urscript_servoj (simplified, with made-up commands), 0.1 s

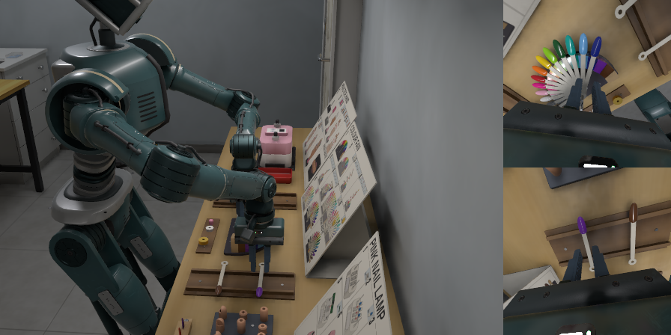R joints 84 47 -115 107 -103 64 -26, 410 -212 60, 0 0 -100, -100 0 0, 20. L joints 64 11 -88 99 63 -91 34, 360 -29 82, 1 1 -100, -80 -60 -1, 19. Torso joints 419. Base. Camera 486 -1242 781, -8 91 -41, 100 8 -1
right: servoj([1.4715, 0.8159, -1.9991, 1.8623, -1.8048, 1.1178, -0.4500])
right: rq_move(209)
left: servoj([1.1084, 0.1943, -1.5434, 1.7246, 1.1031, -1.5815, 0.5917])
left: rq_move(210)
set_torso([0.419])
set_base([0.000, 0.000, 0.0000])

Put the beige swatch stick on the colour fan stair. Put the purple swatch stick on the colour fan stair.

right: servoj([1.4309, 0.7515, -1.9981, 1.8301, -1.8353, 1.1006, -0.4003])
left: servoj([1.1302, 0.2508, -1.4666, 1.8139, 1.1444, -1.6658, 0.7822])
left: rq_move(208)
